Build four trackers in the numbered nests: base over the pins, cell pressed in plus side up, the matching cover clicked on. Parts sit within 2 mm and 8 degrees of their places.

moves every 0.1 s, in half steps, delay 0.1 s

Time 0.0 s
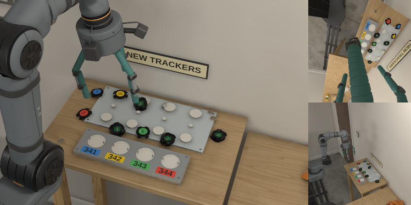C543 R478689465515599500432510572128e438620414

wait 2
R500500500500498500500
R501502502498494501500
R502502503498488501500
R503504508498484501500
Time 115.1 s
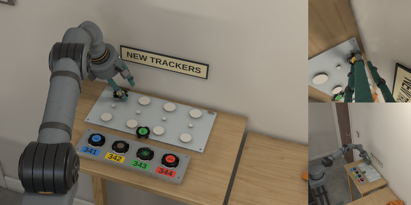C543 R477764552532591527494474596052e449677477

R503466444500510500500
R504476415498516501500
R503488396498520501500
R505498387498522501500
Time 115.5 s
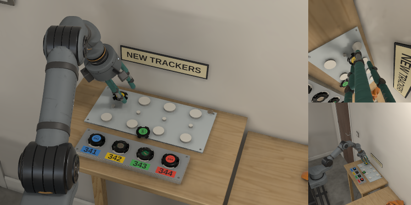C543 R477759536534591524504473596052e449658470

R506500385497522499500
R506500385497524499500
R507502383497524499500e485456464
R507502386497522499500
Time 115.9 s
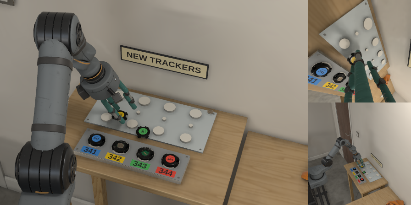C543 R479759512537591518520473594052e447646462

R505504390497522499500
R506508406497520499500
R505518433497514499500
R503520462499508498500
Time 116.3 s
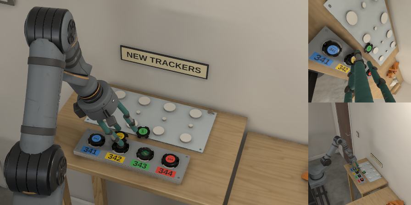C543 R479760492539591513532473591052e446641456

hold
R499504496497502499500
hold
hold
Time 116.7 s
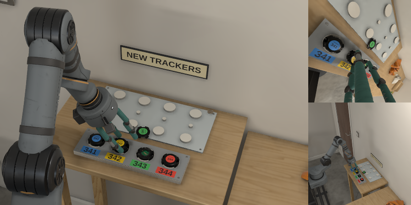C543 R479762490540591512534474591052e445641457

hold
R502502503
R504506502502498499500
R504510502
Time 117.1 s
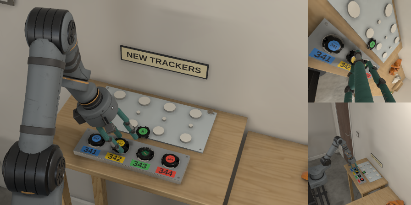C543 R480762490540591511533474591052e446642457

R500512500
hold
R500502500
hold
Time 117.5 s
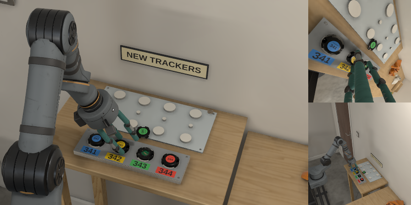C543 R480764490540591512533473591052e446643458

hold
R500502500501500502509
hold
hold
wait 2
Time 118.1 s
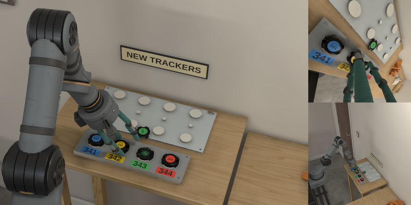C543 R480764490540591513533473591062e446643458

hold
R500492500
R501482502
R499484498497500507500
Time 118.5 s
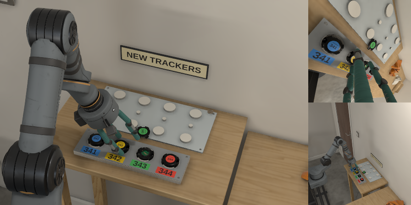C543 R480763490540591513533473591062e446642458

R496496498491500518500
R496504501490500528500
R495508503491500533500
R494510502489500534500
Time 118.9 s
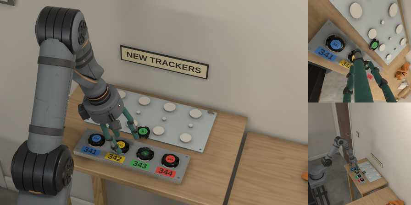C543 R479762490523597507537485592062e455640456

R490512500489500537500
R488512501490500538500
R492506503495498525500
hold
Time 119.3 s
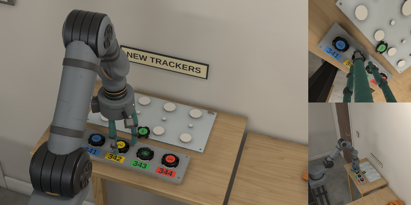C543 R477764491501600500538499592062e467643457

R496500498
hold
R502502499500502500460
R503502501498502501460
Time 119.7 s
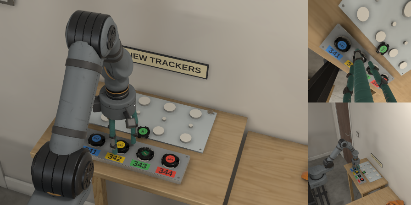C543 R477764491500600500538499592060e467643457

R500500500498500501460
R500500500500500500460
R500500500502500499460
R500500500500500500463
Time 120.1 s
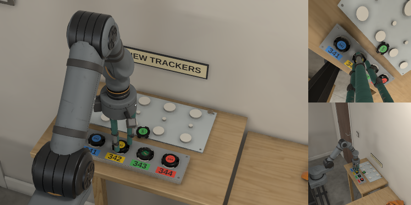C543 R477764490500600500538500592028e467643457

hold
hold
hold
hold
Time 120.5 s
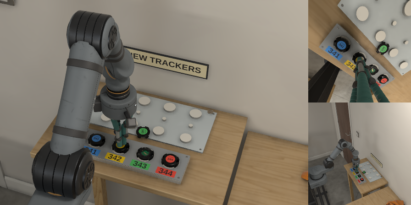C543 R477764490500600500538500592002e467644457

R500506500
R500512500
R500514500
R500514500
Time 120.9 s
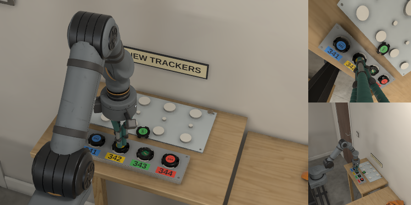C543 R477765490500600500538500592002e467644457

R500518500
R500522500
R500526500
R500528500
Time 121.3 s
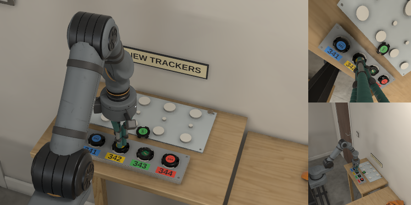C543 R477765490500600501538499592002e467644458

hold
hold
R501498504
R501494502
R500494500
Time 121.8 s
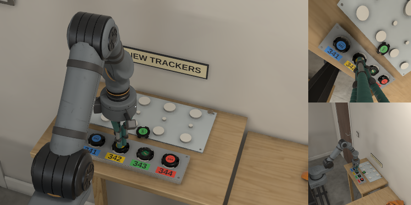C543 R477765491500600500538500592002e467644457

hold
hold
hold
hold
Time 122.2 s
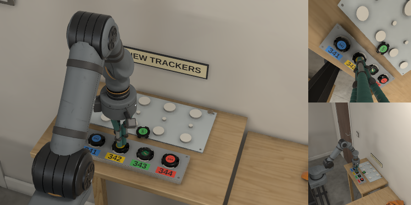C543 R477764490500600500538500592002e467644457

hold
R507488503502504499528
R520478511503512498500
R546482524505526494500
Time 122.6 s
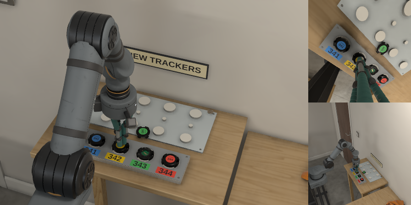C543 R478763491500600501540499592006e468643456

R569490537509540492500
R588498546513548491500
R596500551515552490500
R597500552518554490500
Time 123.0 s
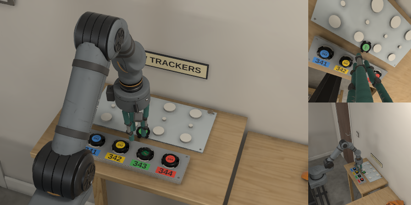C543 R491761498506600506562492578030e472645456

R594500552520554491500
R597500552522554492500
R597500552523552494500
R597500552524552493500
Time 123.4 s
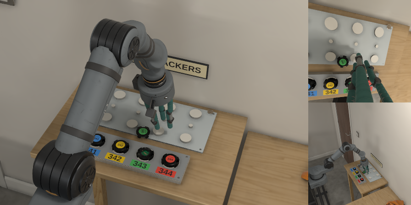C543 R515761510517597515589478540030e482653459

R597500552525552495500
R596498555527552496500
R597500552528550498500
R593504550529548500500
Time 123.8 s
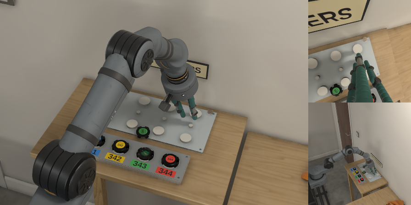C543 R533760520526594523596473504030e488660461

R585510546527544501500
R559520532522532500500
R531528520513518498500
R511520509508508497500
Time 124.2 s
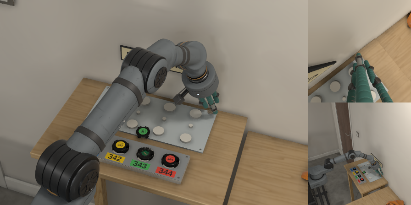C543 R551764529534589530592476468030e495675463

hold
hold
hold
R499492503503502505470
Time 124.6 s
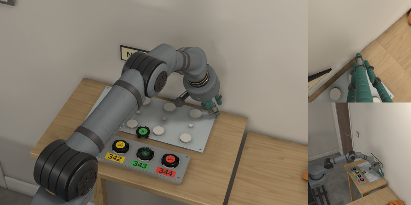C543 R552765530535588531591476465030e495676463

R495484503507504510500
R491484504511506519500
R482492505516510530500
R478496508520514540500
